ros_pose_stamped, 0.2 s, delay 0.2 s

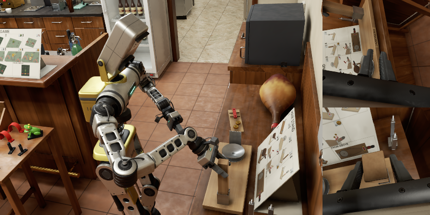R 548 -252 213, 71 -7 -70, -10 -100 1, 56. L 318 63 125, 59 -65 -47, -31 36 -88, 15. Base. Camera 603 -1224 1122, -24 82 -53, 97 22 -11
right_pose: {position: {x: 0.5481, y: -0.2523, z: 0.2128}, orientation: {x: 0.920, y: -0.045, z: 0.389, w: 0.022}}
right_gripper: {position: 0.0558}
left_pose: {position: {x: 0.3177, y: 0.0631, z: 0.1251}, orientation: {x: -0.304, y: 0.803, z: -0.478, w: 0.188}}
left_gripper: {position: 0.0147}
base: {forward: 0.0000, left: 0.0000, turn_left: 0.000}

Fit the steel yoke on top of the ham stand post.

right_pose: {position: {x: 0.5144, y: -0.2486, z: 0.2458}, orientation: {x: 0.920, y: -0.047, z: 0.388, w: 0.017}}
left_pose: {position: {x: 0.3175, y: 0.0631, z: 0.1252}, orientation: {x: -0.304, y: 0.803, z: -0.478, w: 0.188}}
